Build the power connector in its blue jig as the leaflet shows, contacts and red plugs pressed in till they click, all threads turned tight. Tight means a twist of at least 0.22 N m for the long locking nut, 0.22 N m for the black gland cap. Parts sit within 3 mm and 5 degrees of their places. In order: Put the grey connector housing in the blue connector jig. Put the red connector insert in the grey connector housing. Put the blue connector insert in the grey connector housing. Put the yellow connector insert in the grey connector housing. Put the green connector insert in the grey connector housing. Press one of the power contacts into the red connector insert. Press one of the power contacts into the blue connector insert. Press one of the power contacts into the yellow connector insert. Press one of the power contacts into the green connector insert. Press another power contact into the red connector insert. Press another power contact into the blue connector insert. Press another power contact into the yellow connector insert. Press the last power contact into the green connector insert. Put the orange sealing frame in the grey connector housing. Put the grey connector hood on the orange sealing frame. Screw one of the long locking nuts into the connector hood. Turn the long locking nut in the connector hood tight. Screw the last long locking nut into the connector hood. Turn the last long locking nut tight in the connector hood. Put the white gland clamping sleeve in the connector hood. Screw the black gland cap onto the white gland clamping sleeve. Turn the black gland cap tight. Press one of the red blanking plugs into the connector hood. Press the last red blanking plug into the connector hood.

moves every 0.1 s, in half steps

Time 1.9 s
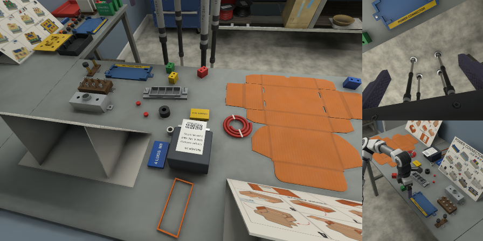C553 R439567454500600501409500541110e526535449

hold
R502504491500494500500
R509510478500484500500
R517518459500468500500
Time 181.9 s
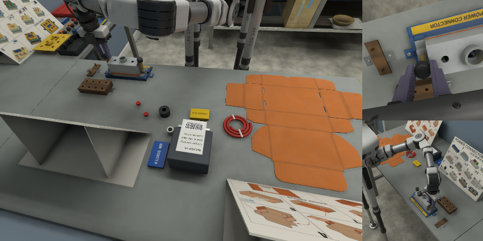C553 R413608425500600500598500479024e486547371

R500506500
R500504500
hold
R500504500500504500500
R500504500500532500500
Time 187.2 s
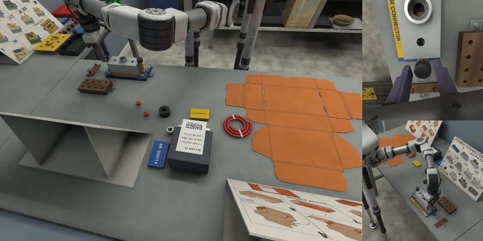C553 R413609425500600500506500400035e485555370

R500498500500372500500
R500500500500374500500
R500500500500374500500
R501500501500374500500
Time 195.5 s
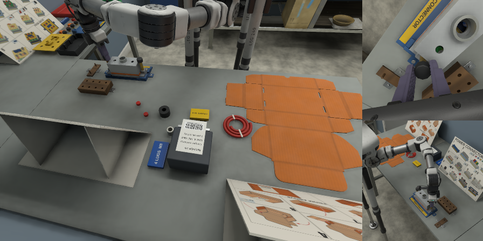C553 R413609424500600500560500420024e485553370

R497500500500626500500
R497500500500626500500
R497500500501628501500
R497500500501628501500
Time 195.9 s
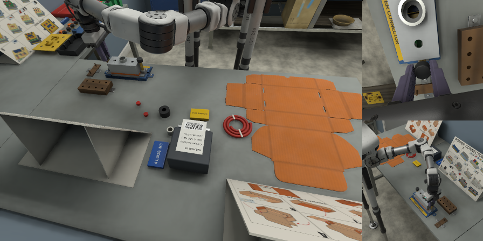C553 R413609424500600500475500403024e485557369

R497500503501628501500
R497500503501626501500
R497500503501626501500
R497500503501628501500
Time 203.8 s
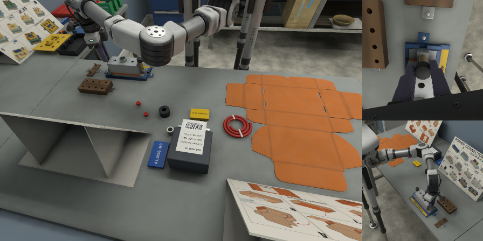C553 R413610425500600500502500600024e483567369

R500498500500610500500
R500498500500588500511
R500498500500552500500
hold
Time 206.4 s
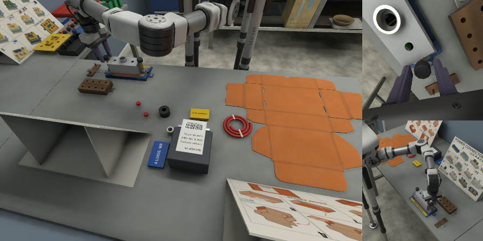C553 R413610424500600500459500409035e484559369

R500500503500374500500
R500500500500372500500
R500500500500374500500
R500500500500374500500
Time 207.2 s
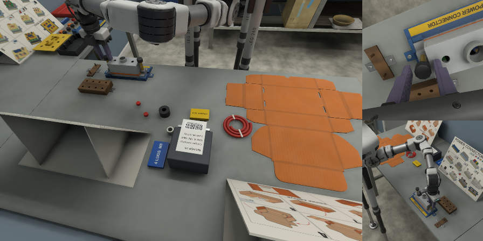C553 R413610424500600500598500478035e486550371

R500500500501416499465e503488503
R500500500501450499500
hold
hold
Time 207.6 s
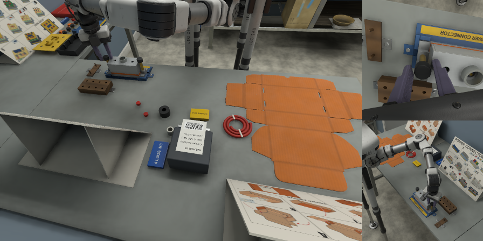C553 R413610424500600500598500518025e486548371

hold
hold
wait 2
R500500500500530500500
R500500500500564500500
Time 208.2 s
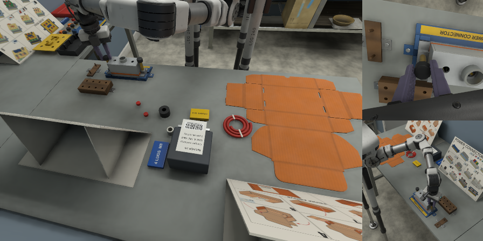C553 R413610424500600500599500512024e486548371

R500500500499596501500
R500500500499614501500
R500500500500624500500
R500500500501626501500
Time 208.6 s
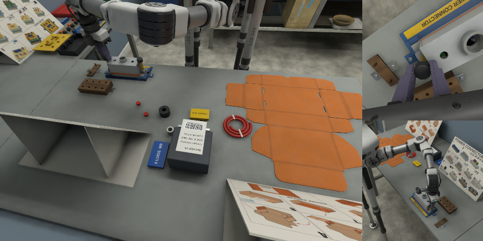C553 R413610424500600500581500441024e485552370

R499500501501626501500e497528495
R499500501501628501500
R499500501501628501500
R499498501501628501500
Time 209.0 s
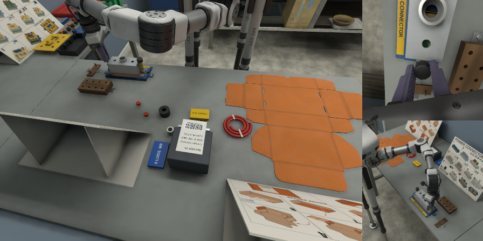C553 R413610424500600499505499400024e485557370

R499498501501626501500
R499498501501626501500
R499498501501628501500
R499498501501628501500e494522500
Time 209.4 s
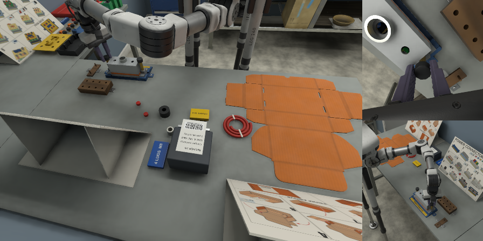C553 R413610424500600499426500433024e484560369

R499498501500628500500
R499498501500626500500
R499498501500628500500
R499498501500628500500
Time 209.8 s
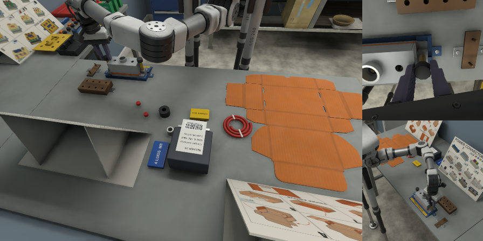C553 R413610424500600499401500516024e484563369

R499498501500628500500
R499498501500626500500
R499498501500628500500e496516502
R500498500500626500500
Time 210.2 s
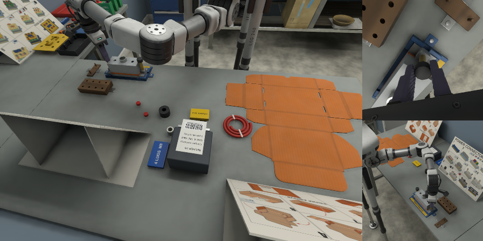C553 R413610425500600500449500586025e483566369

R500500500500612500500
R500500500500588500500
R501500499500552500500
R501500499500522500500
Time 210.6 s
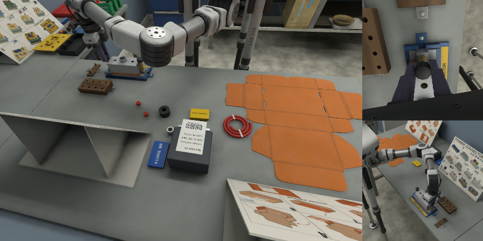C553 R413610425500600500507500600024e483567369

hold
hold
R501500499500502500511
hold
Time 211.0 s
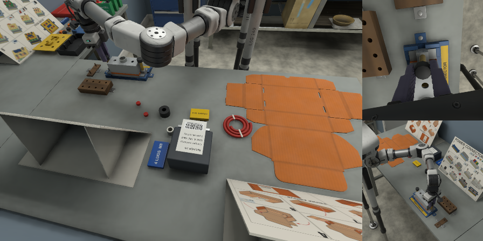C553 R413610425500600500510500600024e483567369

hold
hold
R500498500
R500482500e501476501
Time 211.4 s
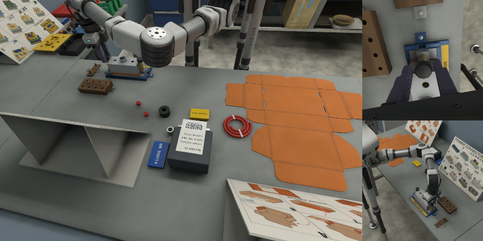C553 R413610424500600500510500599035e483567369

R501466499500498500509e507452501
R508460491500490500500
R514468481500482500500
R523482467500468500500
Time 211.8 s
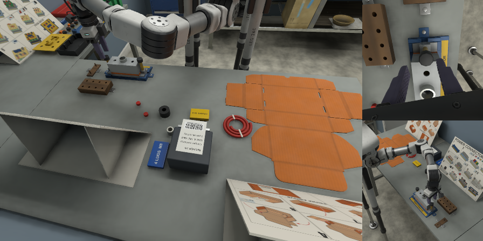C553 R415603422500600500501500600044e486560368

R535494454499456499500
R547498438500440500500
R555500426500430500500
R560500420500424500500
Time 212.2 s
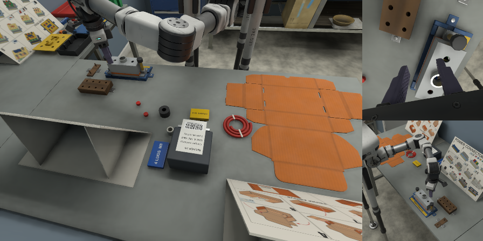C553 R425602409500600500459500591044e498558361

R562500421501422499500
R563500420501420499500
R562500418500420500500
R562500418500420500500
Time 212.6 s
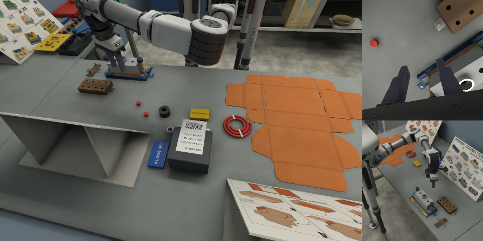C553 R438602393499600500417499555044e516557353

R562500418500422500500
R562500418500422497500
R562500418500422497500
R562500418500420500500
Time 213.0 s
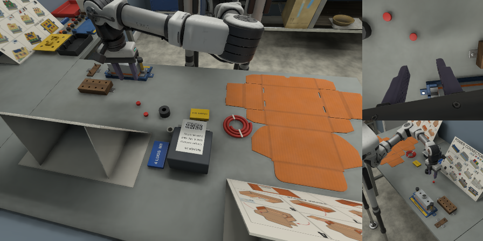C553 R451602376500600500400500503044e535555350

R562500418500420500500
R562500418500422500500
R560500420500422500500
R560500420500422500500
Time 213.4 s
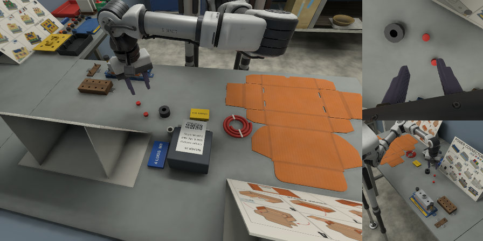C553 R464602360499600500414500449044e553553351

R560500420500422500500
R560500420500422500500
R558502423501426499500
R552506432500434497500
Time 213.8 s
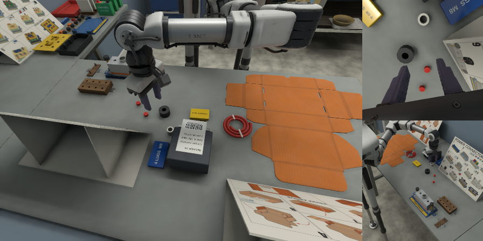C553 R477603344500600501452501412044e566551354

R542514444499446499500
R531536458500458500500
R522556469500470500500
R513558482500484500500
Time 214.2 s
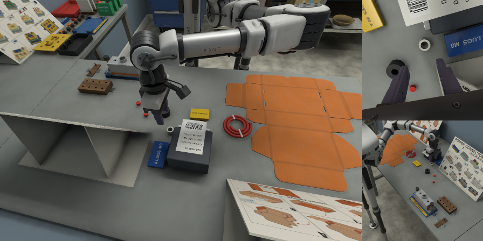C553 R483611336500600500478500402044e572553356

R502546494e507528495
R500526500
hold
hold
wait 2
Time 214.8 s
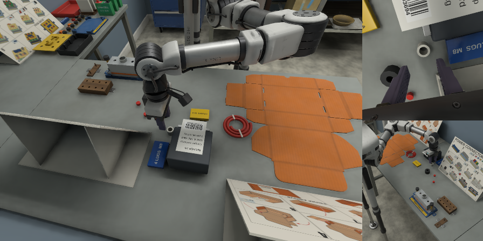C553 R484615336500600500478500402044e572557355

R507510495500498500500
R515522492
R518534489
R514540491
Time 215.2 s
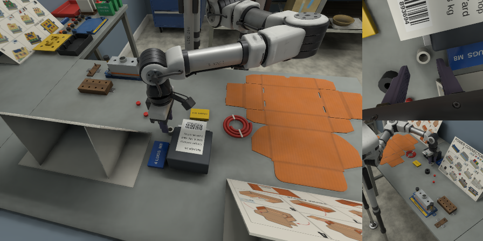C553 R486619335500600500479500402044e574559356

R507538495
R503530500
R500516500
hold
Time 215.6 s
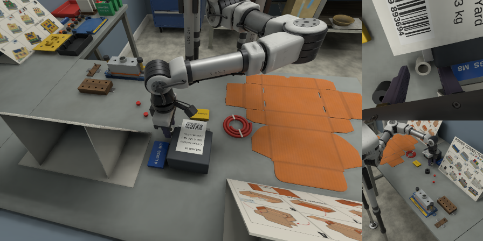C553 R487625334500600500479500402044e575562356

hold
R500500500499500501460
R500500500499500501460
R500500500500500500460
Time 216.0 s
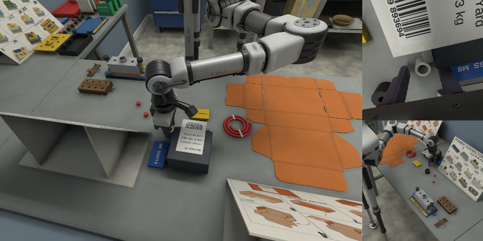C553 R487626334499600500479500402037e575562356

hold
R500500500500500500470
hold
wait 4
R500480500
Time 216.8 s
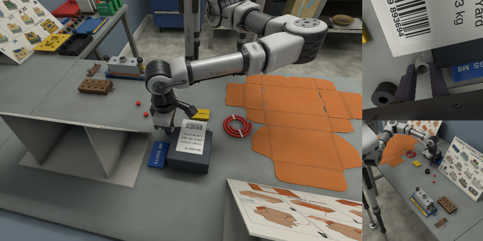C553 R487626334500600500479500402021e575562356

R500456500
R500426500
R499408504
R490400518
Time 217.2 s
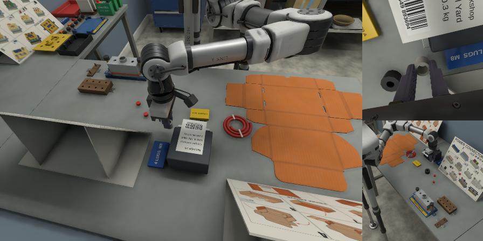C553 R487612334499600500479499402021e575555357

R478408537
R464430562500500497500
R453456581
R442480598
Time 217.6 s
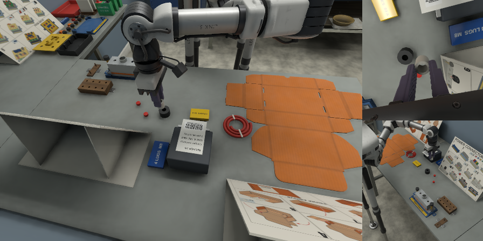C553 R480597345500600499479499402021e569546357

R437494607
R432500616
R429500619
R428500621e406496489
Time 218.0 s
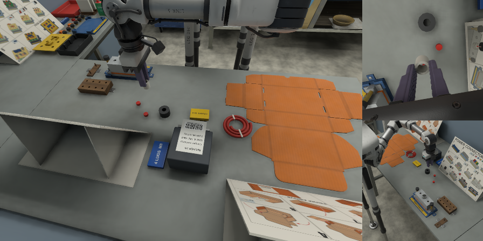C553 R465596368501600499479499402021e555541355

R428500621e396518485
R428500621e388512494
R428502621
R428500621e378494520
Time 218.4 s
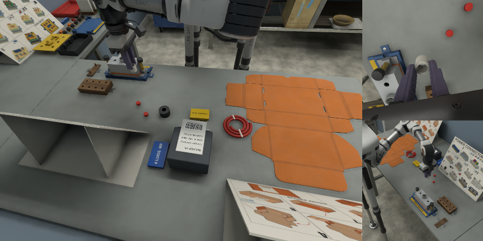C553 R450597392501600499479500402021e532542354

R429500619501502501500e375516523
R436500606e387516528
R446500591e407504533
R460502566
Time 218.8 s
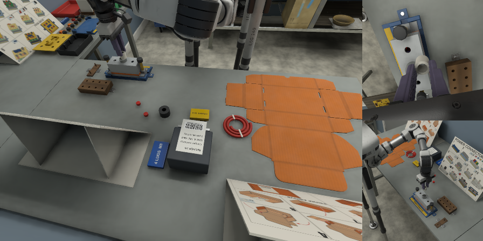C553 R436597414500600500479500402021e508543360

R473508546
R486518522
R495524509
R499518501
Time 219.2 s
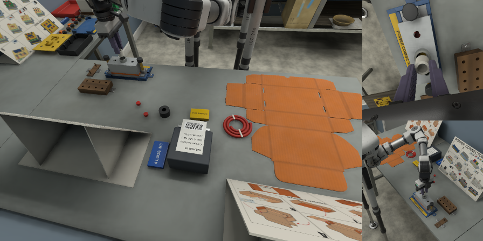C553 R432600420500600500479500402021e502544362

hold
hold
hold
R503506497502500504500
R504512498502500507500
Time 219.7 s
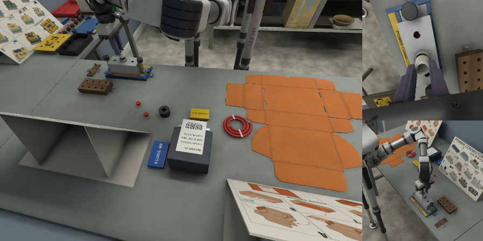C553 R432601420499600500479500402021e502544362

R504518498
R501520501
R500518500
hold
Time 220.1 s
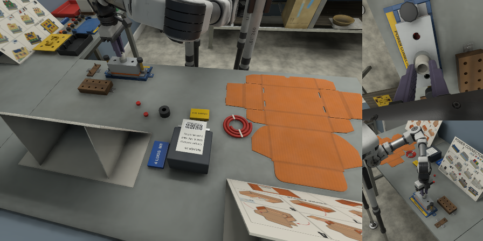C553 R433603420496600500479500402021e504545361

hold
hold
R504502498
R504490498
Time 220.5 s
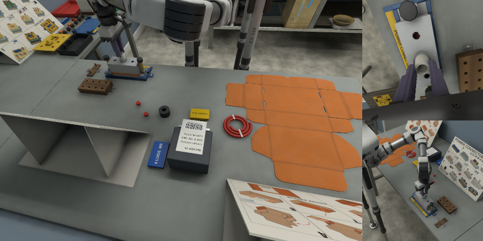C553 R433603420496600501479500402021e504545361

R504480498
R501476499500500497500
R500486500498500496500
R500496500500500494500
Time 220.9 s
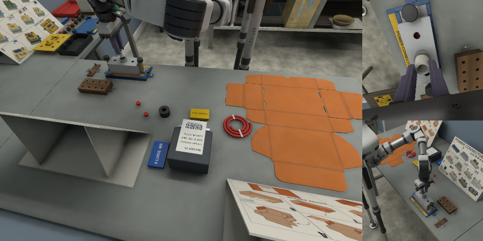C553 R433599420498600500479500402021e504544362

R500504500498500496500
R500508500
R500508500
hold
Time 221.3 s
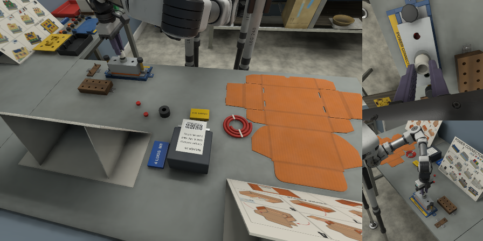C553 R433600420500600500479500402021e503544362

hold
hold
R500500500502500504500
R499502501505500510500
R499504501505500515500
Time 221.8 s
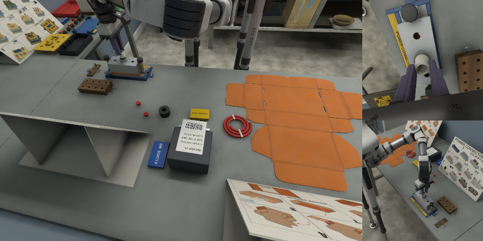C553 R433601420497600501478500402021e504544361

R500506500505500515500
R499506501504500511500
R500508500502500507500
R499512501
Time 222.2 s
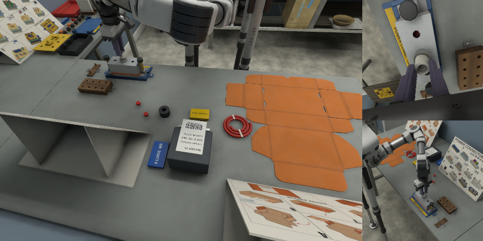C553 R433602420489599503478501402021e508546359

R500518500
hold
R500514500
hold
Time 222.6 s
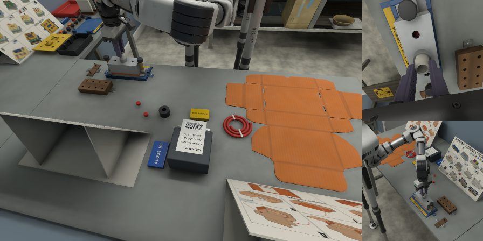C553 R433603420488599503478500402021e508546359

hold
R501500499
R501490499
R500490500
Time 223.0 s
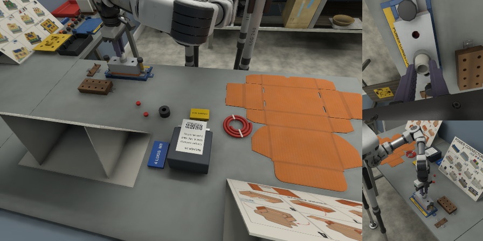C553 R433602420488599503478501402021e508546359

R499496501
R500512500
R500520500
hold
